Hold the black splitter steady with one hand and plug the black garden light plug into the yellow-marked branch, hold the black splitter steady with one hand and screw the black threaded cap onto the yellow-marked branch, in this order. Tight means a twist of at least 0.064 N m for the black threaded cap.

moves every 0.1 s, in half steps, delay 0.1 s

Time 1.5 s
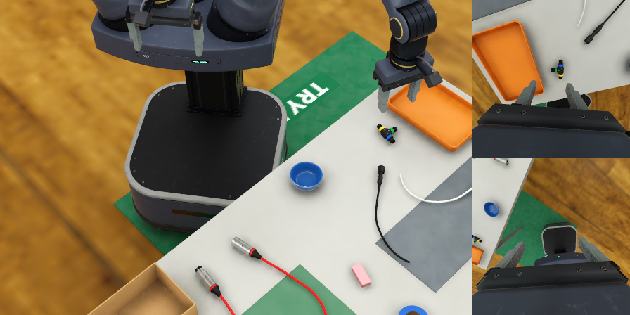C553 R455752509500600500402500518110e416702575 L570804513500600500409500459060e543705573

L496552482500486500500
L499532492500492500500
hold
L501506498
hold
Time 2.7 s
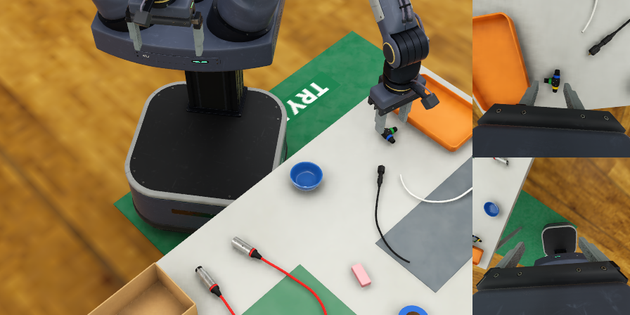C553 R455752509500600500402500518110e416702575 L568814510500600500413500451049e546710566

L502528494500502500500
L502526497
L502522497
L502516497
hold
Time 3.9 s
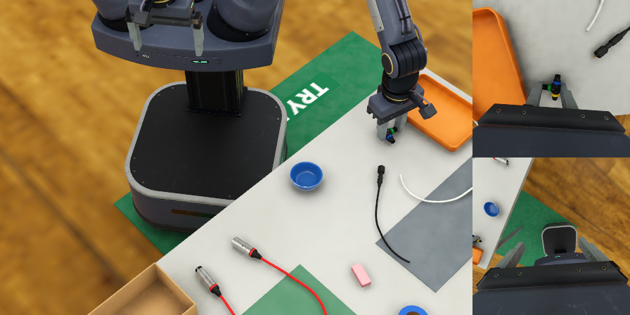C553 R455752509500600500402500518110e416702575 L568820509500600500413500451035e547713562

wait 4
L503504495
L503506495
hold
hold
L502500497
L501490496500502500500
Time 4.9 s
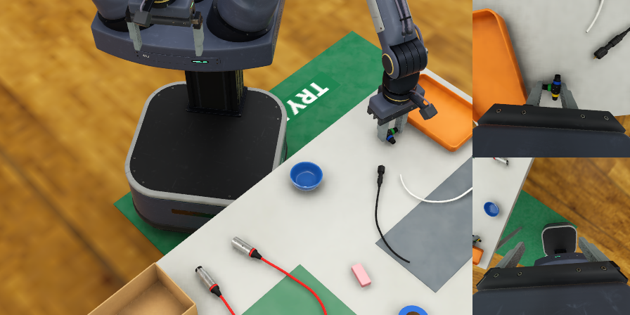C553 R455752509500600500402500518110e416702575 L569821509500600500413500451035e547713562

L496480495500512500500
L495474494500524500500
L490474490500538500500
L486476488502548501500
L483478486502552501500
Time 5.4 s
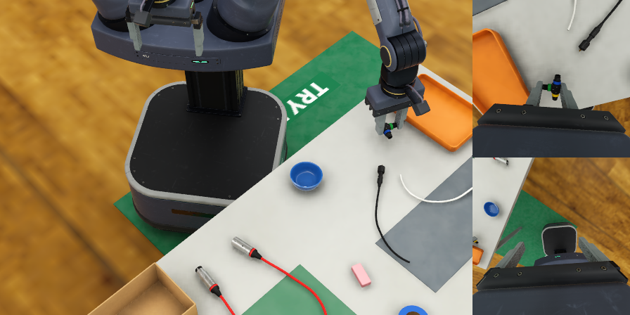C553 R455752509500600500402500518110e416702575 L567814508500600500404500471035e546711565

L481482482500554500500
L478484479500556500500e498492516
L477488481500556500500
L477492481500554500500
L473496479500556500500
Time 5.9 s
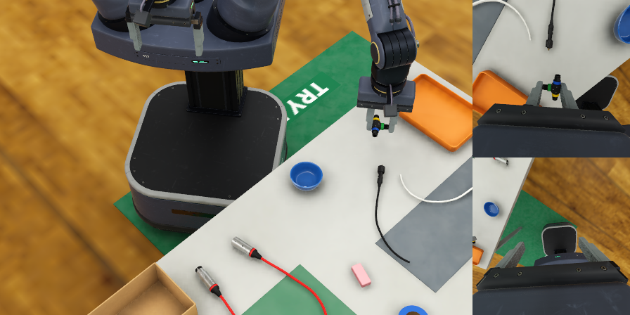C553 R455752509500600500402500518110e416702575 L561809504500600500403500523035e546710566

L472498478502556501500
L472500478502556501500
L473504479499554502500
L475506477499554502500
L473510479500556500500
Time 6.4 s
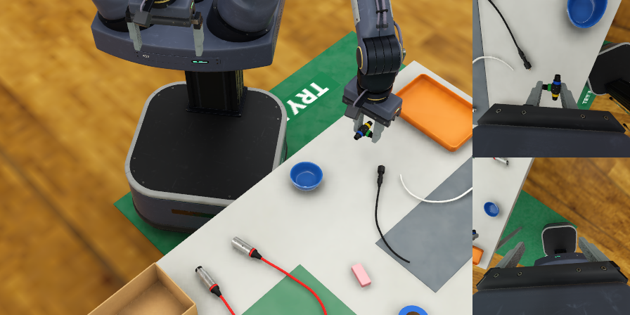C553 R455752509500600500402500518110e416702575 L553808498500600500427500568035e547711564

L473514479500556500500
L475516480500554500500
L478518479500554500500
L478522482500554500500
L478526482500556500500
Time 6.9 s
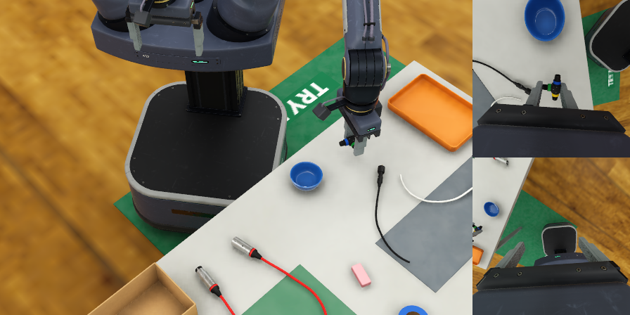C553 R455752509500600500402500518110e416702575 L546811493500600500471500596035e548715560

L482530484500556500500
L488532486499556502500
L491532491499552502500e514512498
L495530494500546500500
L496526495500536500500
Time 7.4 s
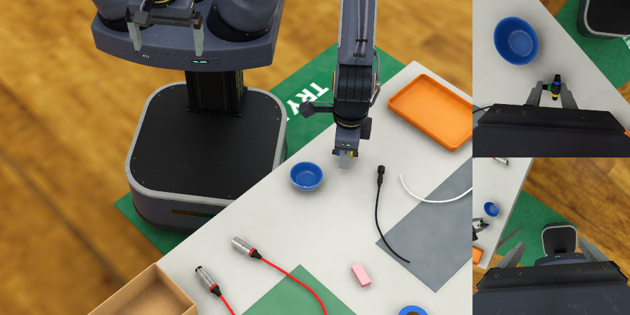C553 R455752509500600500402500518110e416702575 L542818491500600500522500598035e551720555

L501520496500526500500
L502512497500514500500
hold
hold
L501506498500500500518
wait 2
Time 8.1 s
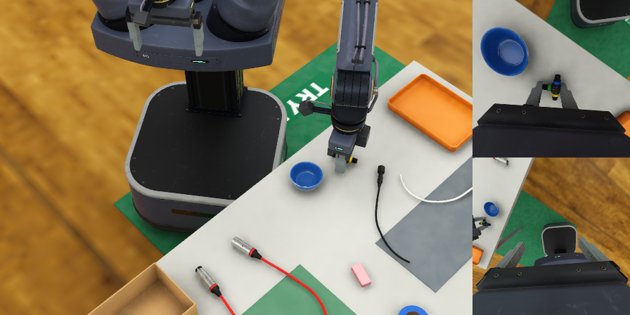C553 R455752509500600500402500518110e416702575 L541821490500600500537500593035e552722554

hold
hold
hold
L502500497
L502494497
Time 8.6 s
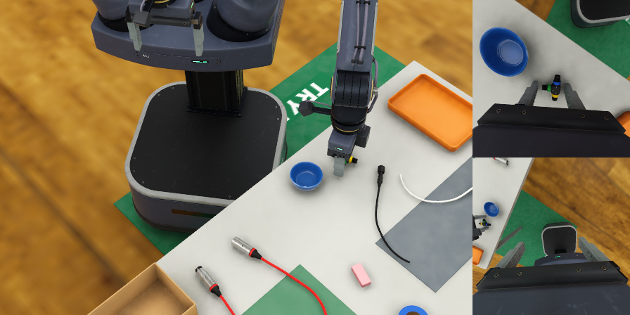C553 R455752509500600500402500518110e416702575 L541821490500600500537500593053e552722554

L502486497
L503480495
R512510494497496500460 L505476493500494500482
R530520489494486501460 L507474493500484500500
R553534484489476502460 L511476491500470497500
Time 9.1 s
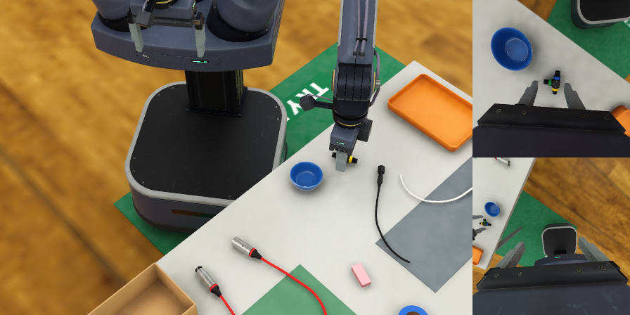C553 R456753509500600498401500515110e417702575 L542815490500600500534500594053e552720556

R572546478484468501500 L514478488501458496500
R586556475480462501461 L515480486501452496500
R592558474478460499500 L518482486501448496500
R592558474478458497500 L520484485501448496500
R593558476479458495500 L523486482502448494500
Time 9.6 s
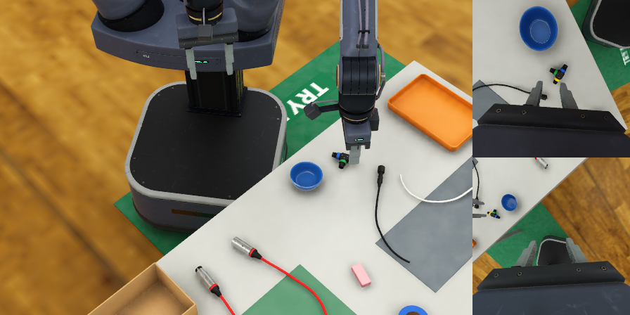C553 R477766504503598483402500482060e426705572 L546808487504600501492500600035e548718555

R595560474480458493500 L522490479502448494500
R595560474480458491500 L524496480502448494500
R596562475479458488500 L526500481503446495500
R595560477481460489500 L524502480502448497500
R594562478482458487500 L524506480502448497500
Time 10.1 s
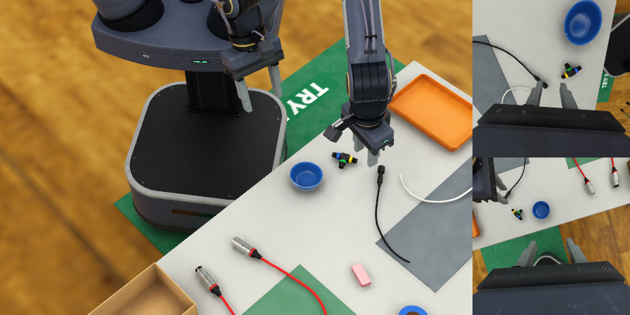C553 R502781498520593469416500446060e434712567 L552806482507600506445499584035e546719551

R594562478483458486500 L526510481503448495500e498516482
R592562477484458484500 L523514482505448496500
R594568478486458482500 L523516482505446496500
R587568478487460481500 L519520484504448498500
R576564483488462482500 L515524489504454498500
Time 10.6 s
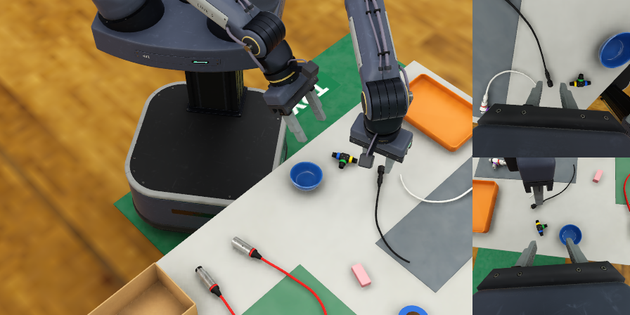C553 R527798494544584469443500418060e442727557 L558808478506599513412500547035e545726543

R564558486492466484500 L510524493504460498500
R545546488495476487500 L506520495504470498500
R524530490497486490500 L502512497503482500500
L501508498
R503506495
